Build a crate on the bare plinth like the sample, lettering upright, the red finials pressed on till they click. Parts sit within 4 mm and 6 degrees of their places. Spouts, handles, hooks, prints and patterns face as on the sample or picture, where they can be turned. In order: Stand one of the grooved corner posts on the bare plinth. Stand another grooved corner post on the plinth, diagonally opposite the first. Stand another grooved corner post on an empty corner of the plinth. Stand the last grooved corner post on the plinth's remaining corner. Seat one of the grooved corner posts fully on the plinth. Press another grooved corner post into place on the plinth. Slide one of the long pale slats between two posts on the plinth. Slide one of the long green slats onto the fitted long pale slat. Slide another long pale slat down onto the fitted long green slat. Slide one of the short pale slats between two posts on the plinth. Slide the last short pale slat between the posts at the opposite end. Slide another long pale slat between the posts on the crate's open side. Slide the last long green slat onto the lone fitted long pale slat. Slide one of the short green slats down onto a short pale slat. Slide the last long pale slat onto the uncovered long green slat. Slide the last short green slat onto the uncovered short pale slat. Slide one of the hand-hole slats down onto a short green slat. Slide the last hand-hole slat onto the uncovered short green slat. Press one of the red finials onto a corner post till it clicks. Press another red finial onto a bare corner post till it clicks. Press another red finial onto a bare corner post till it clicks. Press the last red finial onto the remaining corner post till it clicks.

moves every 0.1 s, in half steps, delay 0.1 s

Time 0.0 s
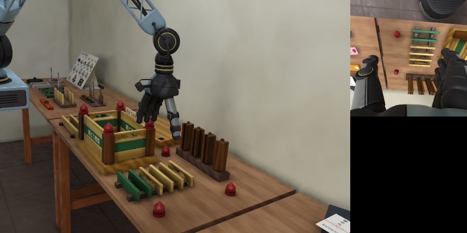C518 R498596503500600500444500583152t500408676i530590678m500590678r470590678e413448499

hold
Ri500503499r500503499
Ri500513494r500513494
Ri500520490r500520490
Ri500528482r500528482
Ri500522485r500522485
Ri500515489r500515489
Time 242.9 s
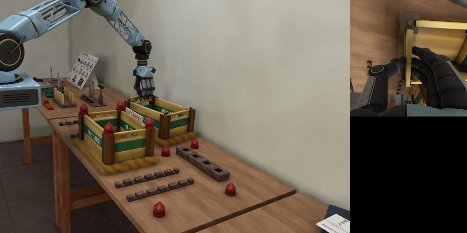C518 R468623706507599493570490429007t500484675i530513678m500514678r470515677e404492632

R501530499
R501518499t500517493i500489496m500490497r500491497
R500508500t500506498i500496499m500497499r500497499
Rt500499500i500501500m500501500r500501500
hold
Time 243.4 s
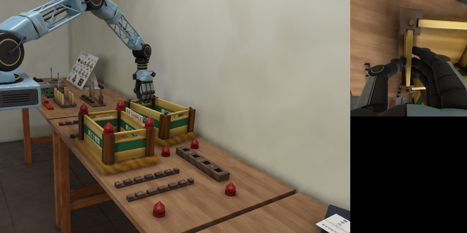C518 R468627706508599493570490429008t500484676i530514679m500515678r470515678e405496633

Rt500499500i500501500m500501500r500501500
Rt500499500
Rt500497500i500503500m500503500r500503500
hold
hold
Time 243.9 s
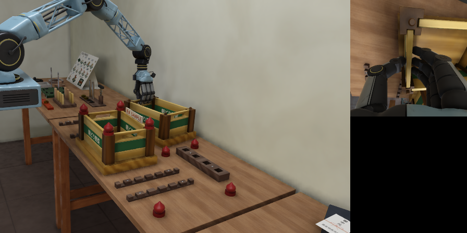C518 R468628706507599493570490429013t500481676i530516679m500517678r470518678e405496634

Ri500503500
Rt500499500m500501500
hold
Rt500499500
hold
Ri500500499
Rt500499500m500501500r500501501
Rt500490504i500515504m500511503r500516505
Rt500470507i500544506m500533506r500549506
Rt500443504i500574497m500551504r500579494
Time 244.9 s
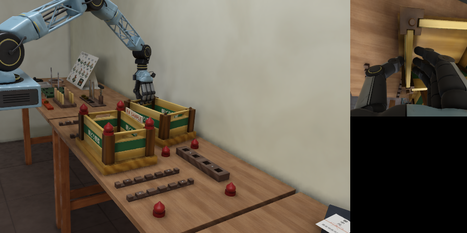C518 R468628706507599493570490429026t500475678i530527680m500524680r470527681e405496634

Rt500438497i500578484m500559497r500585477
Ri500565473m500543494r500559475
Rr500530482
Rt500488496i500518486r500513490
Rr500506495
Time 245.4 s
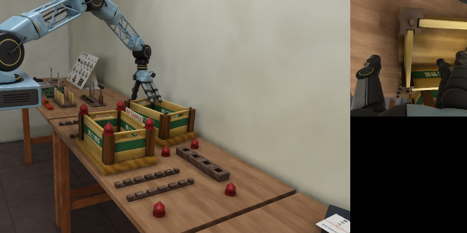C518 R468628706507599493570490429152t500411677i530621660m500589679r470620661e405496634

R501498499t500499499m500499500
R501486499t500505500m500495500
R500472497t500508500m500492500
R500452492t500510499m500490499
R501438477500502500500t500510499m500490499
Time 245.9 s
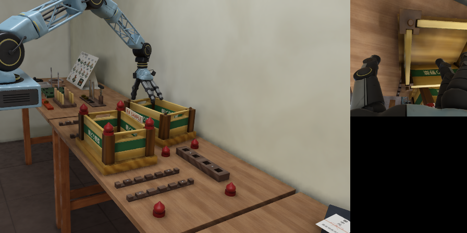C518 R469625706507599493570490429146t500414677i530624657m500583679r470624657e405494633

R507440448t500509499m500490499
R511456417501504501500t500507500m500490500e507428448
R517478396t500506500m500490500e514430441
R521490389500504503500t500506500m500489500
R520500388500506503500t500507499m500488500
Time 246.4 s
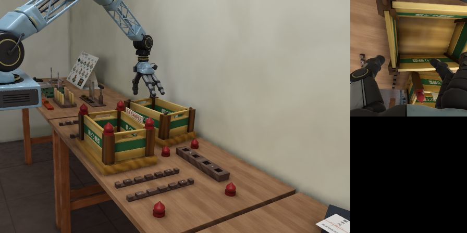C518 R471614688507600494568491427118t500426676i530624657m500567678r470624657e405478623

R524504389t500508499m500488500
R529508388501506501500t500508499m500488500
R533510390t500508500m500488500
R535514393500506503500t500509500m500488500
R538516393t500509500m500488500
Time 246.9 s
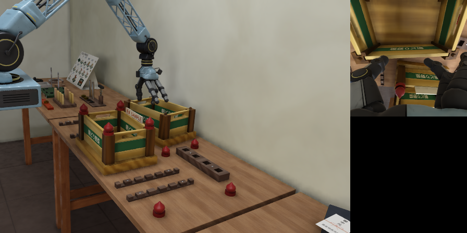C518 R478616660506600495565493424090t500436676i530624657m500549678r470624657e410467609

R542518395500506500500t500510500m500495500
R544520396500506500500t500510500m500495500
R546524399501506501500t500510500m500496500
R551528401501504501500t500510500e552506450
R552532402501504501500t500511500m500498500e556512452
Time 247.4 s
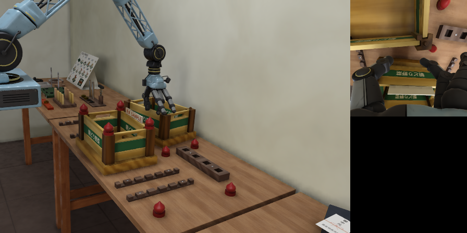C518 R490622630504600496561494421065t500451676i530624657m500539678r470624657e422465595

R553538407501506501500t500503500i500500501m500495499e555518456
R554546411t500509499i500497503m500484497r500495504e557528462
R554556416500504500500t500502500i500500501m500501500r500500499e560536465
R548566430500504500500m500502501r500501499
R535574447500504500500t500501501m500509502
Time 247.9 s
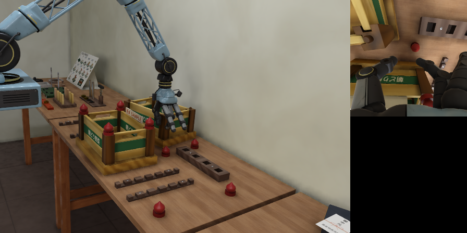C518 R502633610503600496558496419050t500458675i530624658m500532677r470622659e434470587

R520570468
R509556486501502499500t500502500
R503536497m500501500
R500522497
R500510500
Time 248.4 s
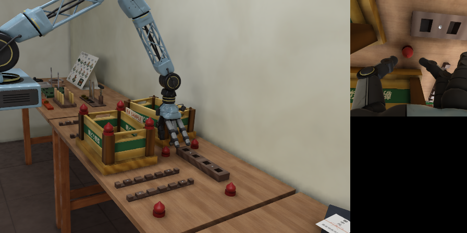C518 R506647604502600497557496418055t500460676i530625657m500538678r470625657e444481585

hold
hold
hold
R500510500
R500522503
R500540503
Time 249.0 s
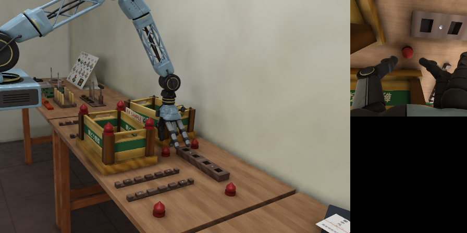C518 R506649604503600497557496418055t500460676i530625657m500538678r470625657e445483585

R500550503t500502500m500498500
R499550499t500505500m500494500
R501540499t500509500m500491500
R499528499t500511500m500489500
R500516500t500512500m500489500
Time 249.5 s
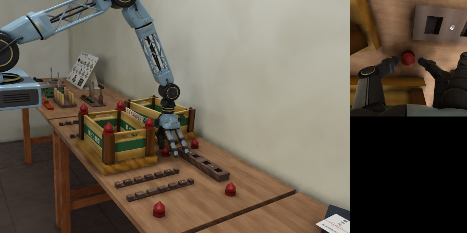C518 R506661604502600497557496418044t500465676i530625657m500532678r470625657e449492588

R500508500t500506499i500498501m500491498r500498502
Rt500506498i500495504m500489496r500494505
R500502500i500494505m500490497r500493506
Rt500506499m500492498
Rt500506499i500496503r500497503
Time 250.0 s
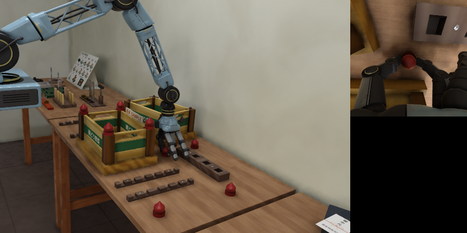C518 R506662604503600497557496418031t500471676i530621660m500525678r470620661e450493588

hold
hold
R500488500r500502498
R500472500
R499444501
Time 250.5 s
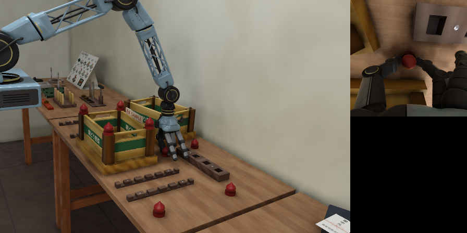C518 R506661604503600497557496418031t500471676i530616663m500526678r470618663e449492588

R499420501t500506498i500499501m500490497r500502498
R501398507t500507498i500498502m500488497e461430484
R499390511e456428483
R497388521499500501500t500509498i500497502m500486496r500503498e451430487
R496390531
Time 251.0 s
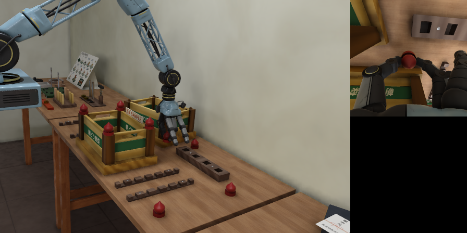C518 R506641606503600497556496418030t500472676i530615665m500525678r470615666e441477585

R495396545t500510497i500497502m500484495r500502498
R493404555
R490418573t500512496i500497502m500482494r500499501
R490434587i500497502m500481494r500495503
R490456587t500513496i500497502m500480493
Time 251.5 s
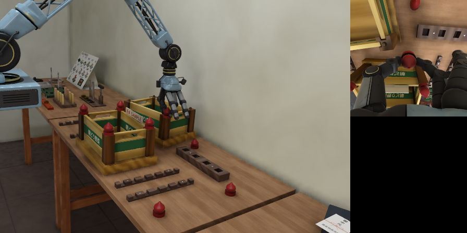C518 R505615618503600497556496417030t500472676i530612667m500525678r470617664e428464586

R492476575i500497502m500479492r500497502
R496504547t500514495i500497502m500478492r500495503
R497524524t500515495i500497502m500477491r500494503
R500530508t500516495i500497502m500476491
R499522501t500516494i500497502m500475490r500496502
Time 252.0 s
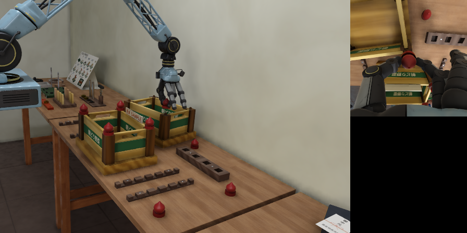C518 R503612634502600496556496418029t500472676i530607670m500525678r470607670e425467594

Rt500517494i500497501m500474490r500498502
Rt500518494i500497501m500472489r500497502
hold
Rt500519493i500498501m500470488r500497502
R500500500t500520493i500498502m500469487r500497501
R499506501
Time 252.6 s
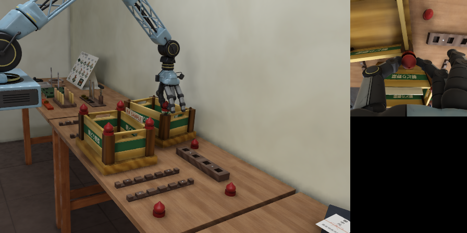C518 R503614634503600497557496418028t500473675i530603672m500525678r470603672e426467594

R499514501t500521492i500497502m500467486r500497501
R500522503
R500526500t500523491m500465484r500498502
R500528500i500497501m500464484r500497502
R499528499
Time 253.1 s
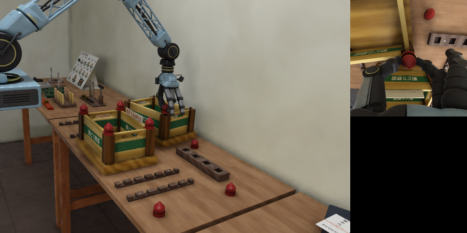C518 R503618634503600497557496418028t500473675i530599674m500524678r470599674e427470595

R500524500t500523491i500497501m500464483r500497501
R499530499
R499532499
hold
Rt500523492i500499501m500466485
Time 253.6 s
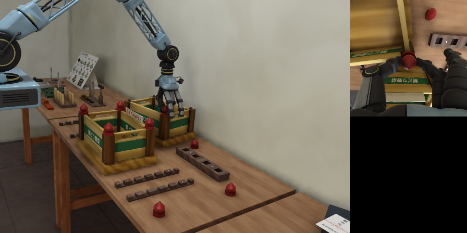C518 R502620635503600497557496418028t500473675i530596676m500524677r470595676e428471596

Rt500520493m500470488
R502526496t500519494i500502499m500472489r500502499
R502516496
R502504496t500514496m500478493r500502499
R500504497t500505499i500499500m500492498r500500501
R500504497t500500499i500498501m500499500r500499501
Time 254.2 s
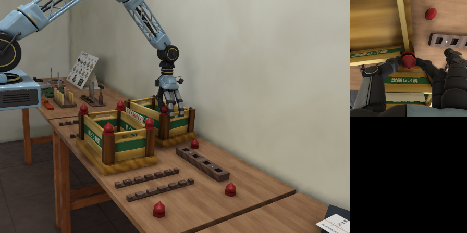C518 R502620635503600497557496418028t500472675i530597675m500524677r470597675e428471596

Rt500499500m500500499r500498501
R501504499m500501500
Rt500499500
Rt500498500m500502500
Rt500493500i500510495m500508500r500510495
Rt500488500i500519489m500514500r500517491
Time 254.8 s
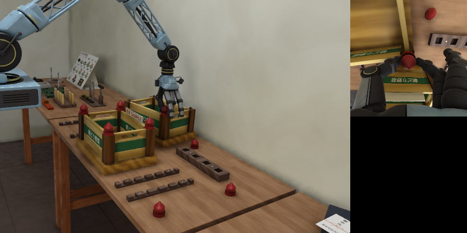C518 R503620634503600497557496418034t500469675i530595676m500526677r470595676e428471596

Rt500487501i500520488r500519488
Rt500492501i500518488m500506501r500516489
Rt500499501i500512491r500514490
R500498500t500502500i500508494
R500488500r500506495
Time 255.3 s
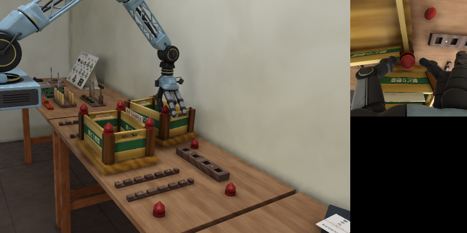C518 R503620634503600497557496418058t500458676i530622660m500539678r470620661e428471596

R500472500i500503497
R500448497
R503430495r500501499
R514434477500492500500
R526452457499484501500e508476455
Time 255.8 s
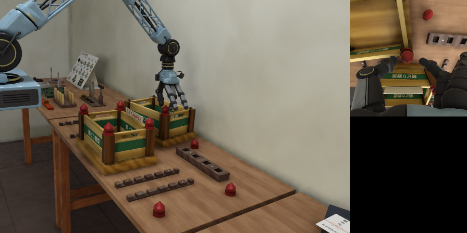C518 R503609634503600497557496418056t500459676i530624657m500539678r470624657e424464592

R543484431500474503500
R555508415500464503500
R559524407497458503500
R557528408497454503500
R557530408497454503500
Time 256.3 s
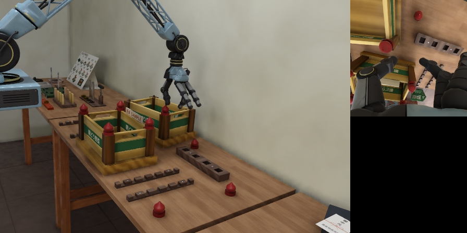C518 R513607617502600496576496435056t500459676i530625657m500538678r470624657e432464581

R557530405499454501500
R559532407499454501500
R557530408497454500500
R556532407497454500500
R559530407497454500500
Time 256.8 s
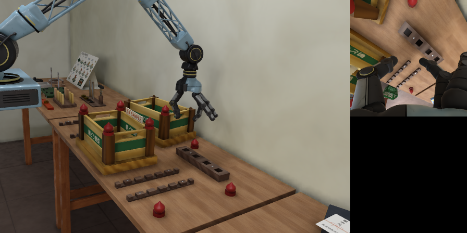C518 R529616590502600494597497475056t500459676i530625657m500539678r470624657e446472563

R559532407497454500500
R557532408497454500500
R554532408497454500500e538536428
R557532408497454497500
R559534407497456497500
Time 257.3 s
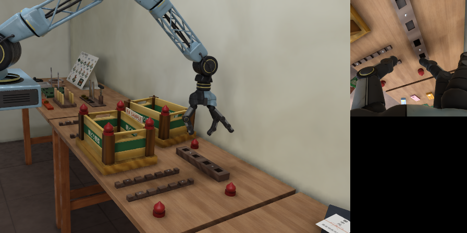C518 R542623569503600493599497513056t500459676i530625657m500539678r470624657e455479549

R557536408497456497500
R556534409497454497500
R554536408497454497500
R556538409497454497500
R554542411497456497500
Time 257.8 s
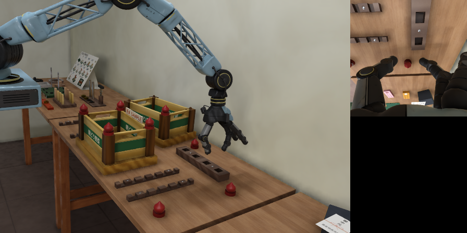C518 R557632545508599493586497552056t500459676i530625657m500539678r470624657e463491532

R553544415499462496500
R548546422499470496500
R534544445500480497500
R519542470499490499500
R506530489
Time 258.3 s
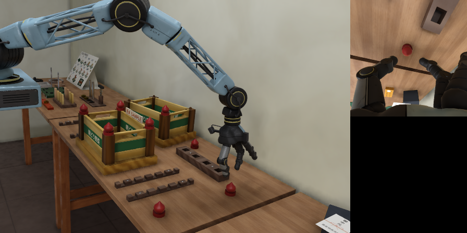C518 R570645524511599495565497576056t500459676i530625657m500538678r470624657e469509516

R501520499
R500508500
hold
hold
hold
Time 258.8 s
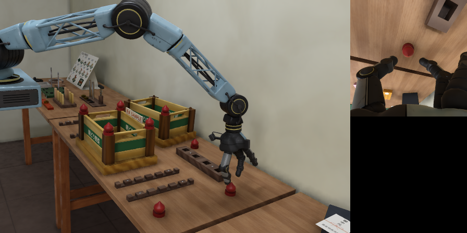C518 R570648523511599494565497576056t500459676i530625657m500538678r470624657e470511516

hold
hold
hold
R500500503
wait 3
R500510500
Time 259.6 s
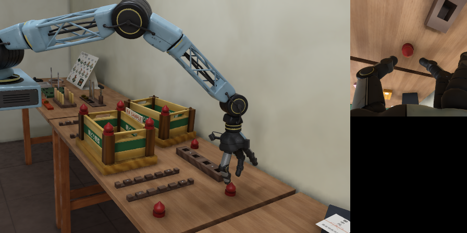C518 R570648523511599494565497576056t500459676i530625657m500538678r470624657e470511516

R499522501
R499540501
R499552501t500502500m500498500e507536493
R499554501t500505500m500494500e507538493
R500542500t500508500m500491500e506530497
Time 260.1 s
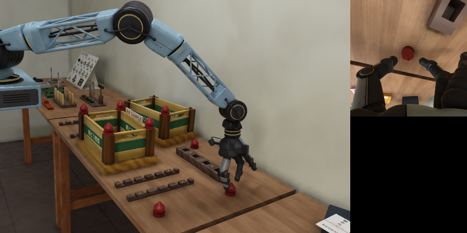C518 R570655524511599494565497576056t500459676i530625657m500538678r470624657e471516516

R500526500t500511500m500489500e504520502
R500516500t500512500m500489500e500510500
Rt500510500m500495500e500504500
Rt500505500m500495500
Rt500504499i500498502m500491497r500498502
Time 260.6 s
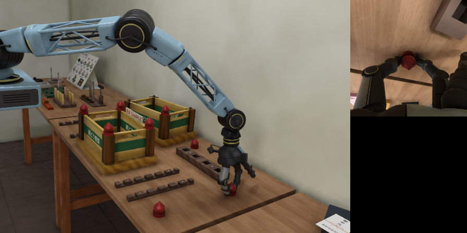C518 R570662524511599494565497576033t500471676i530625657m500527679r470624657e473521516

Ri500495504m500490497r500496504
Rt500505498i500494505m500488496r500494505
Ri500495504m500490497r500496504
hold
Ri500498502m500491498r500498501
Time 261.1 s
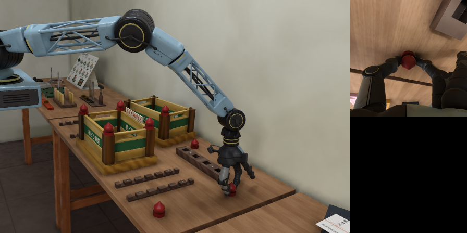C518 R570662524511599494565497576031t500471676i530619662m500525678r470619662e473521516

Ri500498502r500499501
R500500500
R500488500r500499501
R498472504500498500500i500500499r500501499
R495446521500496500500
R489430542500492500500t500507498i500499500m500489497r500501499
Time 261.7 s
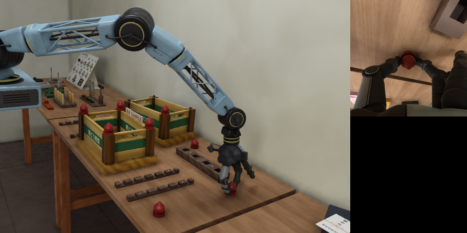C518 R570660524511599494564497576030t500471676i530617664m500525678r470618663e472519516

R483430571500484500500t500508498i500498502m500488497r500498501
R477444594500476500500t500509498i500497503m500487496r500496503
R473454608500470500500t500509497i500497503m500486495r500495503
R473460610500470500500t500510497i500497502m500485495r500495503
R473464610501470501500t500511497m500484495r500495503
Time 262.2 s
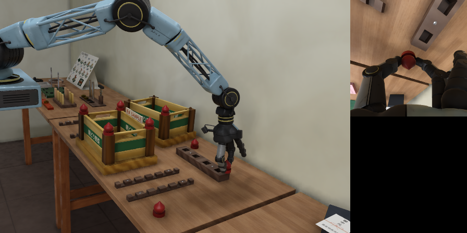C518 R566645542513599496551497586029t500472676i530614665m500524678r470616664e468505523

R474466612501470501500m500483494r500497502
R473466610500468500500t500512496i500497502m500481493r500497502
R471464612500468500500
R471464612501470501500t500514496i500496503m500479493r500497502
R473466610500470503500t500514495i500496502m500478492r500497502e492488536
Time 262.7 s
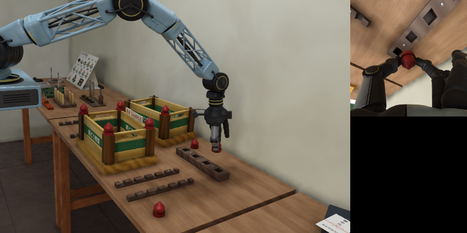C518 R559636571514599500526497597029t500472676i530611668m500524678r470610668e466497534

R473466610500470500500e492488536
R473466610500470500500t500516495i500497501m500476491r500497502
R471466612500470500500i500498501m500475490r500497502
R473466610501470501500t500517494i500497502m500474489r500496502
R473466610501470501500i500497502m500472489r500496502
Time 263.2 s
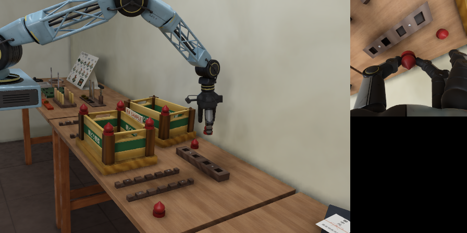C518 R552627600513599503499497600028t500472675i530606670m500524678r470606670e464494545

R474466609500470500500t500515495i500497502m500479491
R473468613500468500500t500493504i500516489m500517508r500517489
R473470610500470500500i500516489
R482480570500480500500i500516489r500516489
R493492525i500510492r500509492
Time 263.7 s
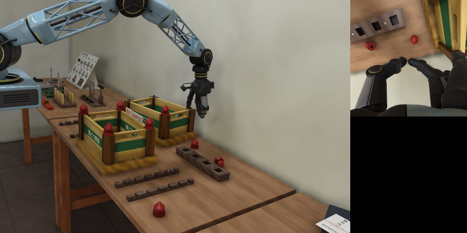C518 R545619629511599506472497596009t500481674i530614665m500514676r470615665e462494557

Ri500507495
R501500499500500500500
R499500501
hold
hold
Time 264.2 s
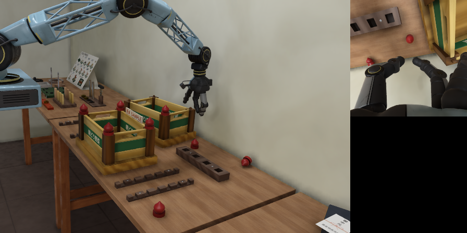C518 R545618632511599506468498595019t500478676i530625657m500520678r470624657e462495559

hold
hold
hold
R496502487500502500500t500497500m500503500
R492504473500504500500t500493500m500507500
